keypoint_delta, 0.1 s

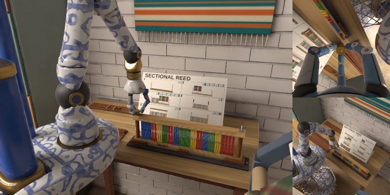R -59 491 1006, 1 100 0, -100 1 -3, 27, tips 0 -21 147, 18 10 146, -19 11 146. Base. Camera 664, -1 39 92, 100 3 0

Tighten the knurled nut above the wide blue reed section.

R500500501496501499505500499t500501500i497499500m500500500 B500500500
